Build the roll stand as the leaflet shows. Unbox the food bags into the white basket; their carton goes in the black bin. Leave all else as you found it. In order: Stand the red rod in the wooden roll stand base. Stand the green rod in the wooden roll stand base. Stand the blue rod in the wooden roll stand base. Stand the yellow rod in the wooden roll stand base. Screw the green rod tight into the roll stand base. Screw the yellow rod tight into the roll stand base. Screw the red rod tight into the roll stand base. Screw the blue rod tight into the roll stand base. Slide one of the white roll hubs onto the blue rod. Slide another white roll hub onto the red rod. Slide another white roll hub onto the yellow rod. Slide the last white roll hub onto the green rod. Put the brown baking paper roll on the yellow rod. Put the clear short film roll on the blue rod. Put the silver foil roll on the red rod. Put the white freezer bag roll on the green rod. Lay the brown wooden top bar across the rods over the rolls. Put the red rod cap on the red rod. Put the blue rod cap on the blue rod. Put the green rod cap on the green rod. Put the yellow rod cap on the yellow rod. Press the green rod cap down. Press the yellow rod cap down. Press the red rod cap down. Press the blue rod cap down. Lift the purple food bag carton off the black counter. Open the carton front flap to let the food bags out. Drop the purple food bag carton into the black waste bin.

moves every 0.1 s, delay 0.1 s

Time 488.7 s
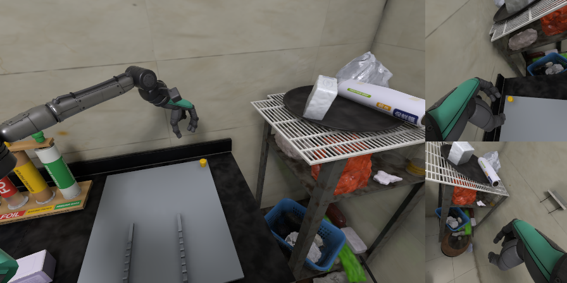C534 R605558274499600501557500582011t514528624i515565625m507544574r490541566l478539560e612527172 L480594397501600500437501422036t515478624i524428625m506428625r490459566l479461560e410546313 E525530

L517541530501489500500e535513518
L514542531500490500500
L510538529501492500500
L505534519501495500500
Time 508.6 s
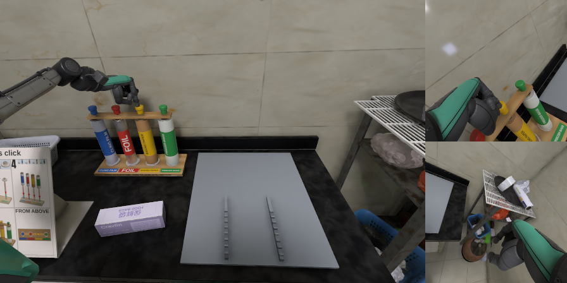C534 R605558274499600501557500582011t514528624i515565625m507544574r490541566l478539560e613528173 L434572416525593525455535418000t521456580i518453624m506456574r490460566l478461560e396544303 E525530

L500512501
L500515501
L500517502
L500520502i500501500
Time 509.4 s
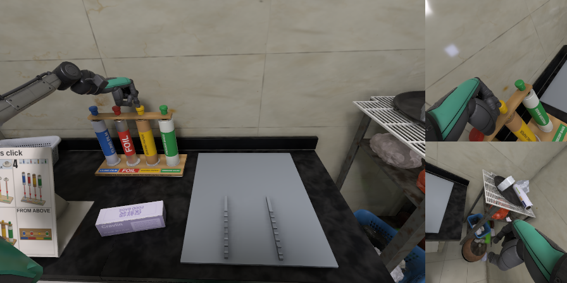C534 R605558274499600501557500582011t514528624i515565625m507544574r490541566l478539560e612528174 L433572416526592527455537419000t521456580i517450625m506456574r490460566l478461560e395545303 E525530

Li500502499
hold
Li500499500
hold
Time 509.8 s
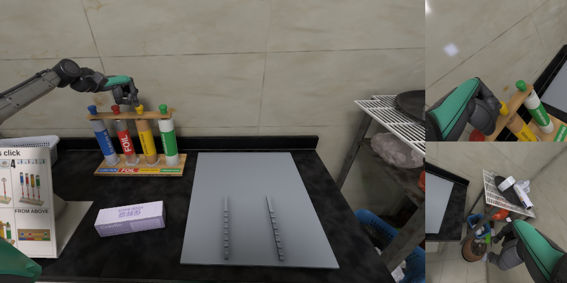C534 R605558274499600501557500582011t514528624i515565625m507544574r490541566l478539560e612528172 L433572416526593526455536418000t521456580i518454624m506456574r490460566l478461560e395544303 E525530

hold
L500499500499501501500
L500493499
L492488500499500501500
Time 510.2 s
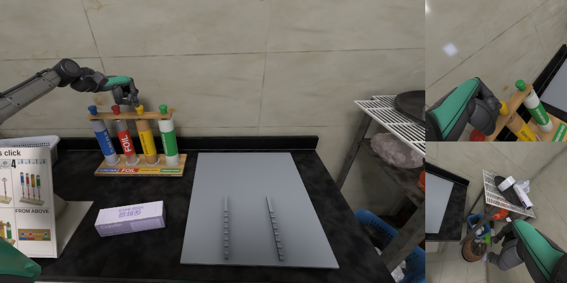C534 R605558274499600501557500582011t514528624i515565625m507544574r490541566l478539560e613528172 L433570416525593525454534418000t521457580i518455623m506456574r490460566l478461560e396544303 E525530

L479488501i500499500
L469492501
L466497501
L466502501i500499500
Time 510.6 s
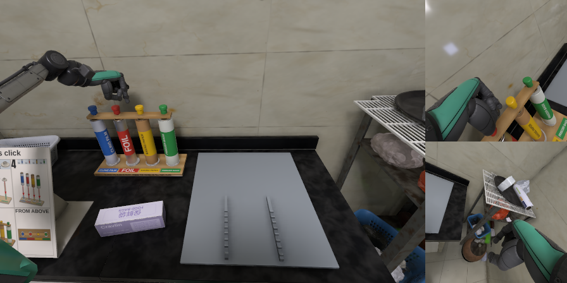C534 R605558274499600501557500582011t514528624i515565625m507544574r490541566l478539560e613528172 L421568417525594525454534418000t521457581i518455623m506456574r490460566l478461560e396543303 E525530

L466507502
L474508501
L488506500
L498503500
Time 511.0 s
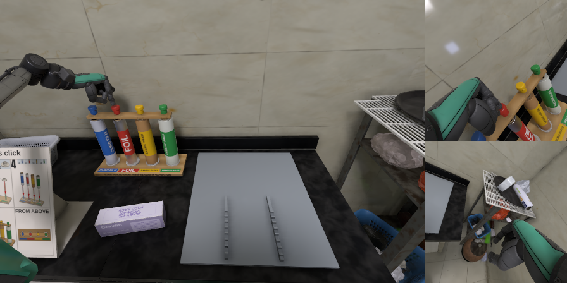C534 R605558274499600501557500582011t514528624i515565625m507544574r490541566l478539560e613528172 L413571417525594525454534418000t521457581i518456623m506456574r490460566l478461560e398544304 E525530

L500501500500500500500i500499500
hold
hold
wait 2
L499500501
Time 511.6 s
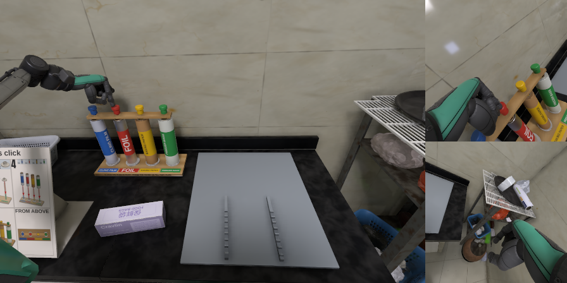C534 R605558274499600501557500582011t514528624i515565625m507544574r490541566l478539560e613528172 L413571417525594525454534418000t521457581i518456623m506456574r490460566l478461560e398544305 E525530

L499502501
L500504501
L500506500
R500500500 L500506500
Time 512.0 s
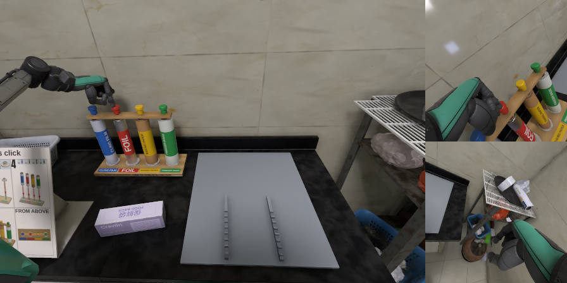C534 R605558274499600501557500582011t514528624i515565625m507544574r490541566l478539560e613528172 L412572418525594525455534418000t521457581i518456623m506456574r490460566l478461560e398545305 E525530

L499508500
L500511501i499499501
L500513501i499498501
L500516501i499496501
